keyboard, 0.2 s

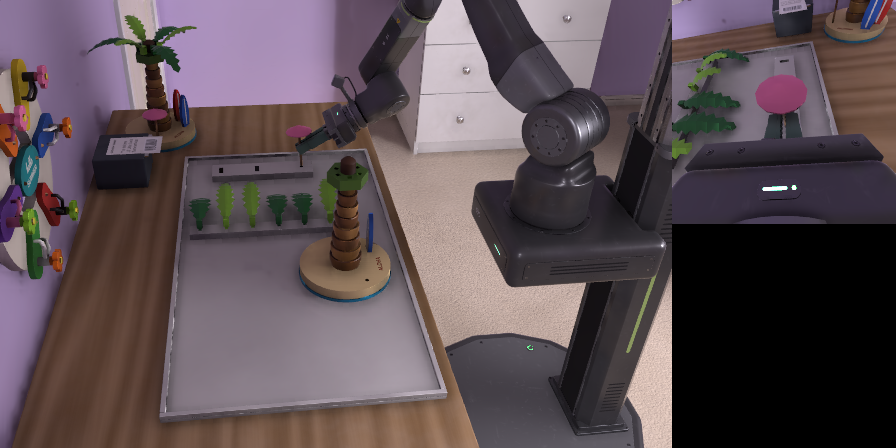R -62 767 1401, -85 50 -15, -14 6 99, 4. Base. Camera 838, 1 57 82, 100 -2 0

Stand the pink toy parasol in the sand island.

> d10 r29 s4 q9 x4
